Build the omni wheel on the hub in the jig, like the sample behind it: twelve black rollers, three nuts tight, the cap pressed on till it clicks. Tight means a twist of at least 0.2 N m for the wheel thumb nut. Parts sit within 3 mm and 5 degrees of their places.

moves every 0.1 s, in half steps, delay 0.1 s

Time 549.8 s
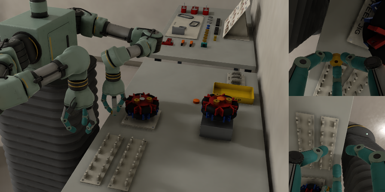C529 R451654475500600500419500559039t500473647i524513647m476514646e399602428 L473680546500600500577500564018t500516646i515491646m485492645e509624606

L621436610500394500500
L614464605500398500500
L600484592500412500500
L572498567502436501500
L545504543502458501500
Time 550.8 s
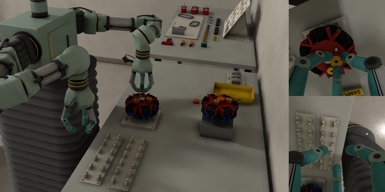C529 R451654475500600500419500559039t500473647i524513647m476514646e399602428 L500669570500600500506500600018t500516646i515491646m485492645e509620639

Lm514506493
L497500503
L497502503
L496506505
L493508506
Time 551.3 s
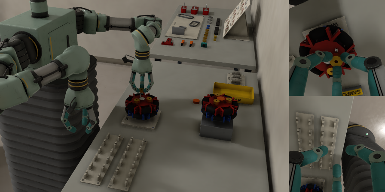C529 R451654475500600500419500559039t500473647i524513647m476514646e399602428 L499669570500600500506500600018t500516646i516491646m485492645e509620639

L493510506
L493512506
L495514507
L496514505
L497514503
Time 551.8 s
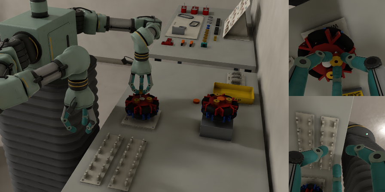C529 R451654475500600500419500559039t500473647i524513647m476514646e399602428 L499671571500600500506500600018t500516646i516491646m485492645e509622639

L497514503
L497512501
L499510502
hold
hold
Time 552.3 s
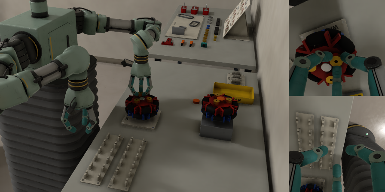C529 R451654475500600500419500559039t500473647i524513647m476514646e399602428 L498674571500600500506500600018t500516646i516491646m485492646e508624639

hold
L499500502500532500500
L499500502500568500500
L499500502500610500500
L499500502500638500500
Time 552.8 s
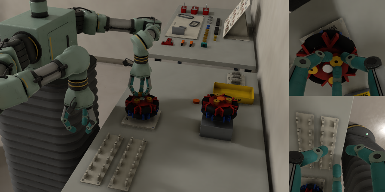C529 R451654475500600500419500559039t500473647i524513647m476514646e399602428 L498674571500600500523500597018t500516646i515491646m485492645e509623639

L499500502500654500500
L499500502499662502500
L499500502499664502500
L499500502499666502500
L497500503500666500500
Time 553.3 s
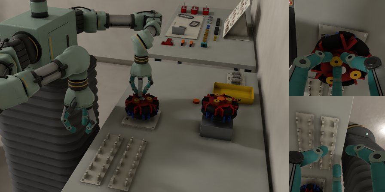C529 R451654475500600500419500559039t500473647i524513647m476514646e399602428 L498674570500600500594500535018t500516646i515491646m485492646e509615640

L497500503498666499500
L497500503500666500500
L497500503500666500500
L497500503500666500500
L496500505500666500500
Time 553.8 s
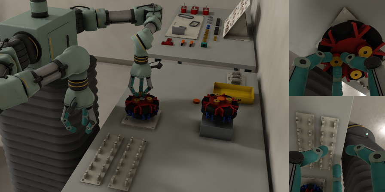C529 R451654475500600500419500559039t500473647i524513647m476514646e399602428 L498674570500600500576500435018t500516646i515491646m485492646e509607639

L496500505500666500500
L498500506500666500500
L498500506500666500500i485510491m515505493
L498500506500666500500
L498500506500666500500
